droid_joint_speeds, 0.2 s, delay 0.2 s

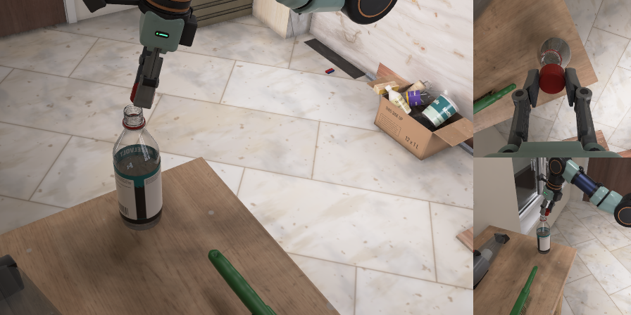R joints 10 29 87 0 -101 -164, 547 -95 275, 27 -5 -96, -43 -90 -7, 33. Torso joints 527. Camera 823 510 750, -45 -59 -67, -83 55 7

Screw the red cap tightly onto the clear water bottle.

[0.00, 0.03, -0.09, 0.00, 0.05, 0.00, 0.75, 0.000]
